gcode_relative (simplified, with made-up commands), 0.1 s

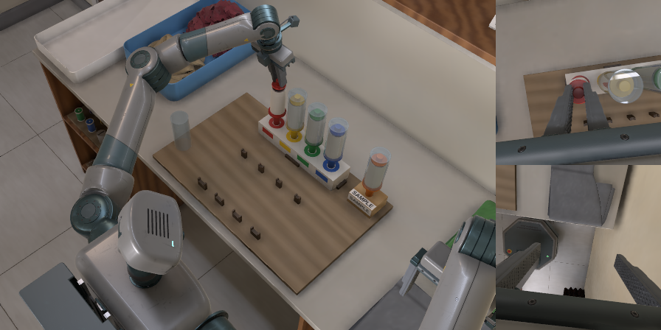R 379 -468 478, 0 0 -100, 0 -100 0, 128. L 752 310 266, 26 0 -97, 0 -100 0, 18. Base. Camera -145 -535 1461, 41 45 -80, 74 -67 0

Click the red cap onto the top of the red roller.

T2 G91 G1 X0.3 Y0.0 Z-5.2 A0.0 B0.0 C0.0 S0.1
